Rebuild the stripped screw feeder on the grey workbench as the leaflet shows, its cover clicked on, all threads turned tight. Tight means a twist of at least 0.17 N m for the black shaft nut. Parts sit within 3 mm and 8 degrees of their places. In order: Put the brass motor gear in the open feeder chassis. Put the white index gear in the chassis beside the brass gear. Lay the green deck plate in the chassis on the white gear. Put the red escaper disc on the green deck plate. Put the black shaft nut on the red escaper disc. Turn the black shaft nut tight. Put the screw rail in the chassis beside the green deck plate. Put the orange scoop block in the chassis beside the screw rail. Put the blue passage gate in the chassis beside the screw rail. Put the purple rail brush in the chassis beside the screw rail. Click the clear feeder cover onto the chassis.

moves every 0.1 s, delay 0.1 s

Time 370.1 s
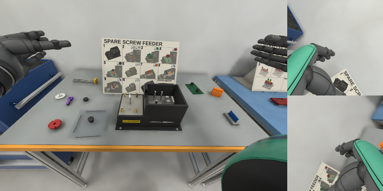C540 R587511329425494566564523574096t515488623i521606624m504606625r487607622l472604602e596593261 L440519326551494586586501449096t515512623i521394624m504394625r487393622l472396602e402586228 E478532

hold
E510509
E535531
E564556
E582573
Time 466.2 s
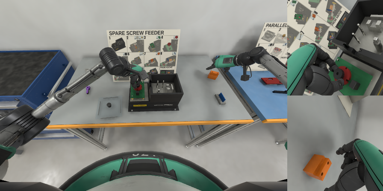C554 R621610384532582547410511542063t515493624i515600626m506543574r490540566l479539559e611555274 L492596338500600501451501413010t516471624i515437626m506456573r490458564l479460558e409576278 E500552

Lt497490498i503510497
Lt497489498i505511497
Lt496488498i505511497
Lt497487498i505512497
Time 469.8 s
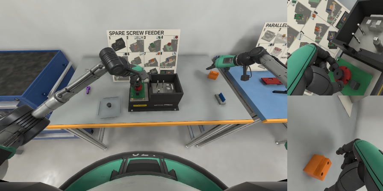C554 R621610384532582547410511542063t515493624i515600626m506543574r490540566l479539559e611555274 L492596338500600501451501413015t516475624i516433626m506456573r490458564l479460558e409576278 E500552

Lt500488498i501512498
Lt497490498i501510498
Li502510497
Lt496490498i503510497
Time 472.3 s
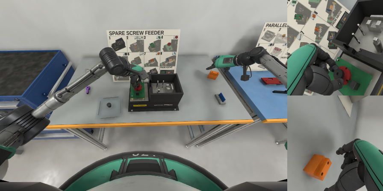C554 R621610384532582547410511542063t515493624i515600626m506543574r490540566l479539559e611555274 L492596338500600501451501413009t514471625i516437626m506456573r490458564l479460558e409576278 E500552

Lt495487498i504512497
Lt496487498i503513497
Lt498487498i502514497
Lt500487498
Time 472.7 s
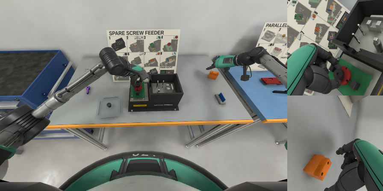C554 R621610384532582547410511542063t515493624i515600626m506543574r490540566l479539559e611555274 L492596338500600501451501413005t507468625i524438626m506456573r490458564l479460558e409576278 E500552

Lt496499500i503503499
Lt495502500i504500499
Lt495503500i504499499
Lt500506500i500496500
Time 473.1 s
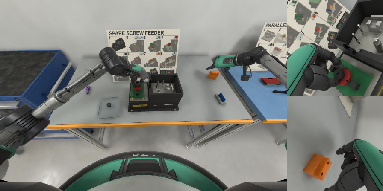C554 R621610384532582547410511542063t515493624i515600626m506543574r490540566l479539559e610555274 L492596338500600501451501413002t501465625i530441626m506456573r490458564l479460558e409576278 E500552

Lt507508500i493493500
Lt514508500i486492500
Lt515506500i485495500
Lt511500499i491500499
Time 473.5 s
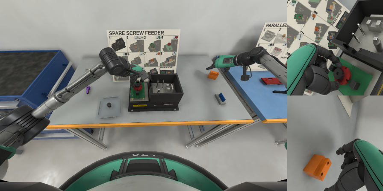C554 R621610384532582547410511542063t515493624i515600626m506543574r490540566l479539559e611555274 L492596338500600501451501413013t506473625i524434626m506456573r490458564l479460558e409576278 E500552

Lt505494499i497507499
Lt502488498i501512498
Lt498489498i502513498
hold
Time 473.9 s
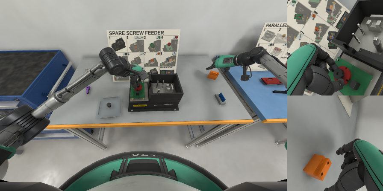C554 R621610384532582547410511542063t515493624i515600626m506543574r490540566l479539559e611555274 L492596338500600501451501413010t516472624i515436625m506456573r490458564l479460558e409576278 E500552

Lt497490498i502511497
Lt496489498i503511497
Lt496488498i505511497
Lt496488498i505512497
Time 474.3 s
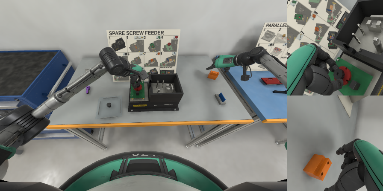C554 R621610384532582547410511542063t515493624i515600626m506543574r490540566l479539559e610555274 L492596338500600501451501413009t513471625i517437626m506456573r490458564l479460558e409576278 E500552

Lt497487498i504513497
Lt498487498i502514496
Lt500487498i501514496
Lt497498500i504504499
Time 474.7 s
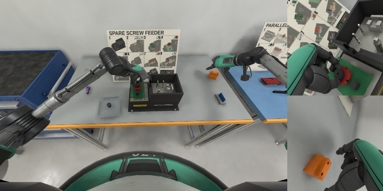C554 R621610384532582547410511542063t515493624i515600626m506543574r490540566l479539559e611555274 L492596338500600501451501413003t505466624i525439626m506456573r490458564l479460558e409576278 E500552

Lt496501500i504501499
Lt495504501i504499500
Lt498505500i501498500
Lt504507500i495494500
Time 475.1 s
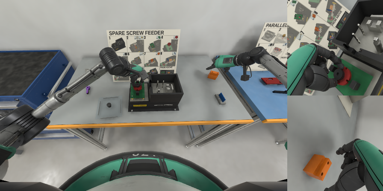C554 R621610384532582547410511542063t515493624i515600626m506543574r490540566l479539559e611555274 L492596338500600501451501413003t499466624i531440625m506456573r490458564l479460558e409576278 E500552

Lt512508500i489492500
Lt516507500i485493500
Lt513503500i489498500
Lt507496499i495505499
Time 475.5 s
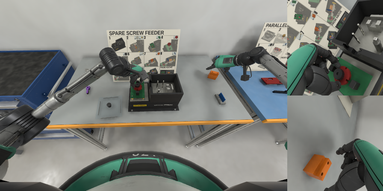C554 R621610384532582547410511542063t515493624i515600626m506543574r490540566l479539559e611555274 L492596337500600501451501413015t509474625i521433626m506456573r490458564l479460558e409576278 E500552

Lt503490498i500511498
Lt501487498i501513498
Lt498489498i501511498
Lt497490498i502510498
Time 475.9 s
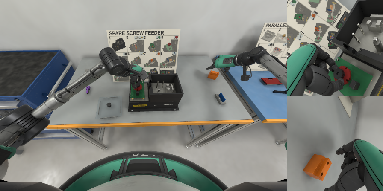C554 R621610384532582547410511542063t515493624i515600626m506543574r490540566l479539559e611555274 L492596338500600501451501413010t516472624i515437625m506456573r490458564l479460558e409576278 E500552

Lt497489497i504510497
Lt497489498i505511497
Lt497488498i505512497
Lt497487498i504512497
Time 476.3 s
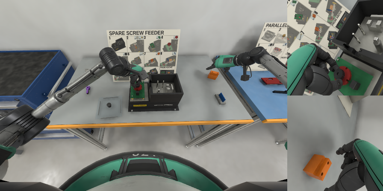C554 R621610384532582547410511542063t515493624i515600626m506543574r490540566l479539559e611555274 L492596338500600501451501413008t511470624i519437626m506456573r490458564l479460558e409576278 E500552

Lt498487498i503513497
Lt500487498
Li500513497
Lt497501500i503502499
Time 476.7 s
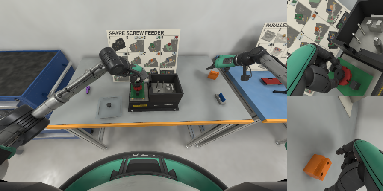C554 R621610384532582547410511542063t515493624i515600626m506543574r490540566l479539559e611555273 L492596338500600501451501413001t504465624i526440626m506456573r490458564l479460558e409576278 E500552

Lt495504500i505500499
Lt496505501i503498500
L500500499t501507501i499495500
Lt509508500i491492500
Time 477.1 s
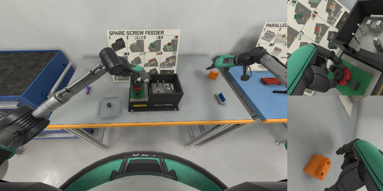C554 R621610384532582547410511542063t515493624i515600626m506543574r490540566l479539559e611555274 L492596337500600501451501413003t499467624i531441626m506456573r490458564l479460558e409576278 E500552

Lt515508500i485493500
Lt514505500i486495500
Lt509499499i492502499
Lt504492499i498508499
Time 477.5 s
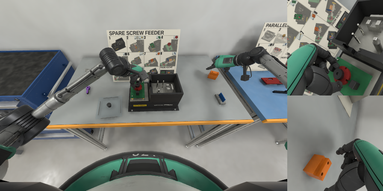C554 R621610384532582547410511542063t515493624i515600626m506543574r490540566l479539559e611555274 L492596337500600501451501413016t512475625i517432626m506456573r490458564l479460558e409576278 E500552

Lt501487498i501513498
Lt499489498i502512498
Lt498490498
Lt497490498i503510497
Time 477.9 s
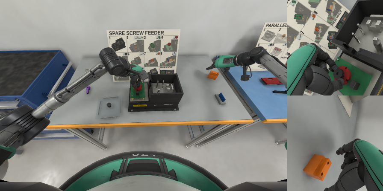C554 R621610384532582547410511542063t515493624i515600626m506543574r490540566l479539559e611555274 L492596338500600501451501413010t515471624i515437626m506456573r490458564l479460558e409576278 E500552

Lt496489498i504511497
Lt496488498i505511497
Lt496487498i504512497
Lt497487498i503512497
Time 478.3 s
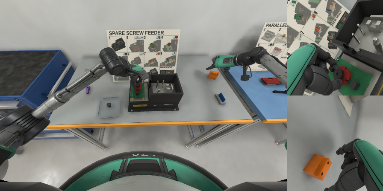C554 R621610384532582547410511542063t515493624i515600626m506543574r490540566l479539559e610555274 L492596337500600501451501413008t510470625i520438626m506456573r490458564l479460558e409576278 E500552

Lt498487498i502513497
Lt500487498
Lt496498500i504503500
Lt495501500i505500500
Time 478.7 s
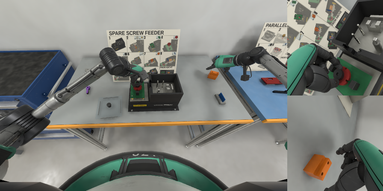C554 R621610384532582547410511542063t515493624i515600626m506543574r490540566l479539559e610555274 L492596337500600501451501413002t504466625i526441626m506456573r490458564l479460558e409576278 E500552

Lt495502500i505499500
Lt498505500i501496499
Lt506507500i494493499
Lt513508500i487492500
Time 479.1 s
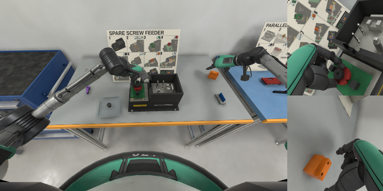C554 R621610384532582547410511542063t515493624i515600626m506543574r490540566l479539559e611555274 L492596337500600501451501413004t498468625i531440626m506456573r490458564l479460558e409576278 E500552

Lt516507500i485494500
Lt511502499i490499500
Lt506495499i496506499
Lt502489498i500511498
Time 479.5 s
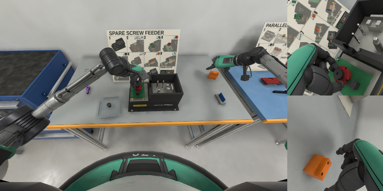C554 R621610384532582547410511542063t515493624i515600626m506543574r490540566l479539559e611555274 L492596337500600501451501413015t515475624i515433626m506456573r490458564l479460558e409576278 E500552

Lt501488498i502513498
Lt498490498
Lt497490498i502510497
Lt496490498i503510497
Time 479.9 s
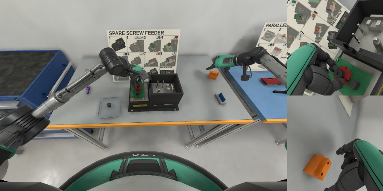C554 R621610384532582547410511542063t515493624i515600626m506543574r490540566l479539559e611555274 L492596338500600501451501413009t516471624i516437626m506456573r490458564l479460558e409576278 E500552

Lt495489498i504511497
Lt496488498i505511497
Lt496487498i504512497
Lt497487498i503513497
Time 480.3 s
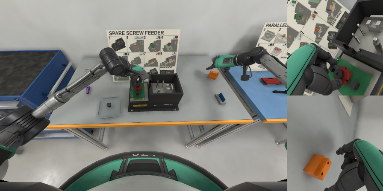C554 R621610384532582547410511542063t515493624i515600626m506543574r490540566l479539559e610555274 L492596337500600501451501413007t510469625i521438626m506456573r490458564l479460558e409576278 E500552

Lt499487498
Li500513496
Lt495500500i503502500
Lt494502500i505499500
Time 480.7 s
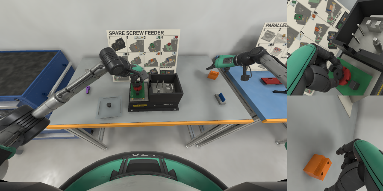C554 R621610384532582547410511542063t515493624i515600626m506543574r490540566l479539559e610555274 L492596337500600501451501413001t504465625i527441626m506456573r490458564l479460558e409576278 E500552

Lt496504500i503497500
Lt502507500i497494500
Lt510508500i490492500
Lt515508500i485493500
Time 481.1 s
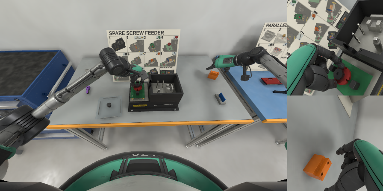C554 R621610384532582547410511542063t515493624i515600626m506543574r490540566l479539559e611555274 L492596337500600501451501413006t499469625i531439626m506456573r490458564l479460558e409576278 E500552

Lt514504499i488497499
Lt508498499i493503499
Lt503491498i499509498
Lt501487498i501513498
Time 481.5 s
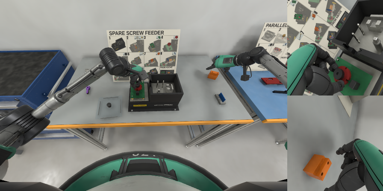C554 R621610384532582547410511542063t515493624i515600626m506543574r490540566l479539559e611555274 L492596337500600501451501413015t516475624i515433625m506456573r490458564l479460558e409576278 E500552

Lt498490498
Li502511498
Lt497490498i503511497
Lt496489498i504511497
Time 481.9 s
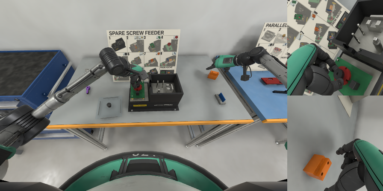C554 R621610384532582547410511542063t515493624i515600626m506543574r490540566l479539559e611555274 L492596338500600501451501413009t515471624i515437626m506456573r490458564l479460558e409576278 E500552

Lt495488498i505511497
Lt495487498i505512497
Lt496487498i504513496
Lt498487498i502514496
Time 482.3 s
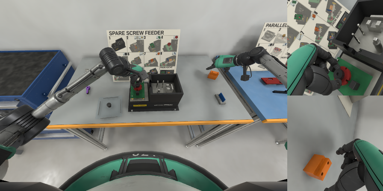C554 R621610384532582547410511542063t515493624i515600626m506543574r490540566l479539559e611555274 L492596338500600501451501413007t509469624i522437626m506456573r490458564l479460558e409576278 E500552

Lt500487499
Lt496499500i503503500
Lt495502500i504500500
Lt495504500i504499500
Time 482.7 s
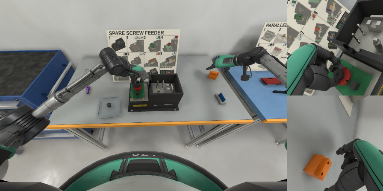C554 R621610384532582547410511542063t515493624i515600626m506543574r490540566l479539559e610555274 L492596338500600501451501413001t502464625i528441626m506456573r490458564l479460558e409576278 E500552

Lt500506500i500496500
Lt507508500i493493500
Lt514508500i486492500
Lt515506500i486494500
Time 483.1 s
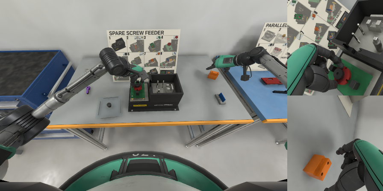C554 R621610384532582547410511542063t515493624i515600626m506543574r490540566l479539559e611555274 L492596337500600501451501413010t503471625i527436626m506456573r490458564l479460558e409576278 E500552

Lt511501499i491500499
Lt505494499i497507499
Lt502488498i501512498
Lt498488498i502512498
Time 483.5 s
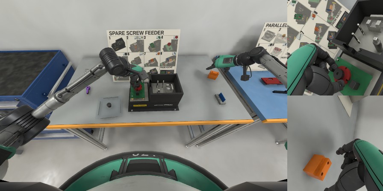C554 R621610384532582547410511542063t515493624i515600626m506543574r490540566l479539559e611555274 L492596337500600501451501413013t516473624i515434625m506456573r490458564l479460558e409576278 E500552

hold
Lt497490498i502511497
Lt496490498i503511497
Lt495489498i504511497
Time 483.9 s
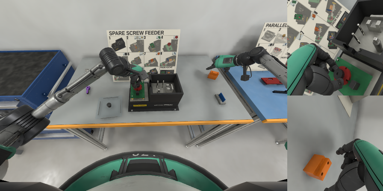C554 R621610384532582547410511542063t515493624i515600626m506543574r490540566l479539559e611555274 L492596338500600501451501413009t515471624i516437626m506456573r490458564l479460558e409576278 E500552

Lt495488498i504512497
Lt496487498i504513497
Lt497487498i503514497
Lt499487498
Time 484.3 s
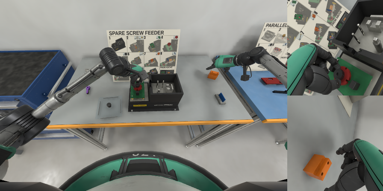C554 R621610384532582547410511542063t515493624i515600626m506543574r490540566l479539559e611555274 L492596338500600501451501413006t508468625i523438626m506456573r490458564l479460558e409576278 E500552

Lt495498500i503504499
Lt495501500i503501499
Lt495503500i505499499
Lt498504500i502497500
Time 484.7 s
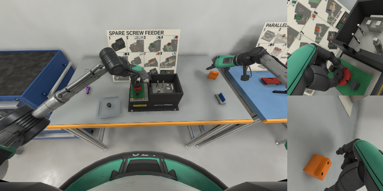C554 R621610384532582547410511542063t515493624i515600626m506543574r490540566l479539559e610555274 L492596338500600501451501413002t501465625i529441626m506456573r490458564l479460558e409576278 E500552

Lt504507500i496494500
Lt512508500i489492500
Lt516507500i485494500
Lt513503500i489498500
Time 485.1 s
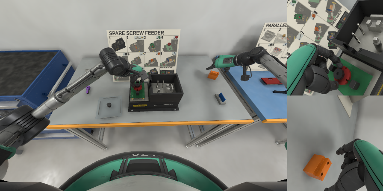C554 R621610384532582547410511542063t515493624i515600626m506543574r490540566l479539559e611555274 L492596337500600501451501413011t504472625i526435626m506456573r490458564l479460558e409576278 E500552

Lt507496499i495505499
Lt502490498i499511498
Lt501487498i501513498
Lt498490498
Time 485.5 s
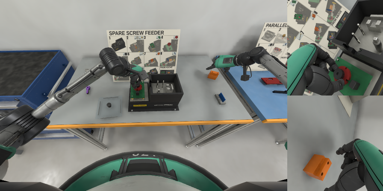C554 R621610384532582547410511542063t515493624i515600626m506543574r490540566l479539559e611555274 L492596337500600501451501413010t516472624i515436625m506456573r490458564l479460558e409576278 E500552

Lt497490498i502510497
Lt496490498i503511497
Lt496489498i505511497
Lt495488498i505511497
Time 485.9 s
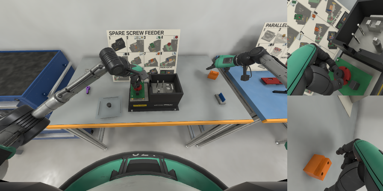C554 R621610384532582547410511542063t515493624i515600626m506543574r490540566l479539559e610555274 L492596337500600501451501413009t514471625i516437626m506456573r490458564l479460558e409576278 E500552

Lt496487498i505512497
Lt497487498i503513497
Lt499487498i502514497
Lt500487498
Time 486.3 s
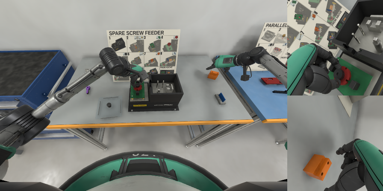C554 R621610384532582547410511542063t515493624i515600626m506543574r490540566l479539559e611555274 L492596338500600501451501413005t507468625i525439626m506456573r490458564l479460558e409576278 E500552

Lt495499500i503502499
Lt494502500i504499499
Lt495504500i503498500
Lt501506500i499495500
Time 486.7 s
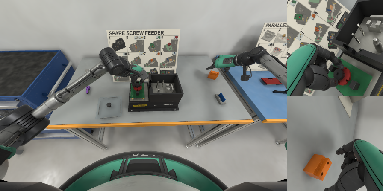C554 R621610384532582547410511542063t515493624i515600626m506543574r490540566l479539559e610555274 L492596337500600501451501413001t500465625i530441626m506456573r490458564l479460558e409576278 E500552

Lt509508500i491492500
Lt515508500i485493500
Lt515506500i487495500
Lt509499499i492502499
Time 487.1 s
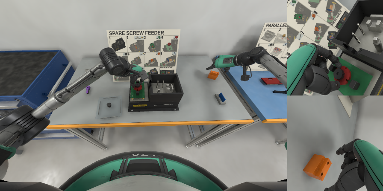C554 R621610384532582547410511542063t515493624i515600626m506543574r490540566l479539559e611555274 L492596337500600501451501413013t507473625i523433626m506456573r490458564l479460558e409576278 E500552

Lt504492498i498508498
Lt501487498i501513498
Lt498489498i502512498
hold
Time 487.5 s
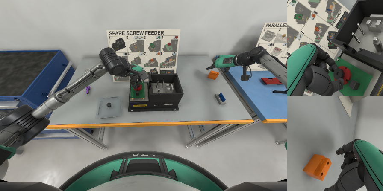C554 R621610384532582547410511542063t515493624i515600626m506543574r490540566l479539559e611555274 L492596337500600501451501413010t516471624i515436625m506456573r490458564l479460558e409576278 E500552

Lt497490498i502511497
Lt497490498i504511497
Lt496489498i505511497
Lt495488498i505512497
